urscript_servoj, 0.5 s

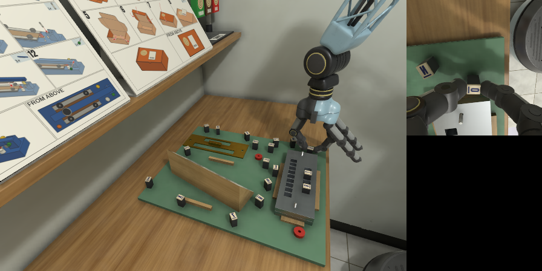R joints -12 46 -23 115 34 30 154, 630 -63 54, -5 1 -100, -98 17 5, 15, tips 0 -21 175, 30 124 157, 0 17 178, -30 124 158. Torso joints 626. Camera 696 589 511, 37 -74 -56, -91 -40 -8
servoj([-0.2109, 0.8004, -0.3977, 1.9987, 0.6021, 0.5162, 2.6811])
rq_move(230)
set_thumb([0.000, -0.021, 0.175])
set_index([0.030, 0.124, 0.157])
set_middle([0.000, 0.017, 0.178])
set_ring([-0.030, 0.124, 0.158])
set_torso([0.626])

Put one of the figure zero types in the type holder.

servoj([-0.2208, 0.7574, -0.4043, 2.0056, 0.5487, 0.5421, 2.6853])
rq_move(255)
set_thumb([0.000, -0.014, 0.173])
set_index([0.030, 0.109, 0.170])
set_middle([0.000, 0.007, 0.174])
set_ring([-0.030, 0.108, 0.170])
